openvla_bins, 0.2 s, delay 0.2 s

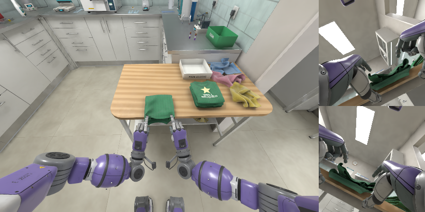R 64 91 568, -24 -61 75, -2 -77 -63, 51, tips 15 2 125, 15 92 126, 7 44 74, -10 40 66. L -62 95 565, 18 -62 76, 1 77 63, 50, tips 15 -2 124, 15 -91 126, 6 -43 74, -10 -40 66. Base. Head 0 52. Camera 1312, 0 -62 -78

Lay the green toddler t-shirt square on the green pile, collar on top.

128 121 132 128 128 128 136 128 128 128 128 128 128 128 128 128 128 128 128 128 121 133 128 129 128 135 128 128 128 128 128 128 128 128 128 128 128 128 128 128 128 128 128
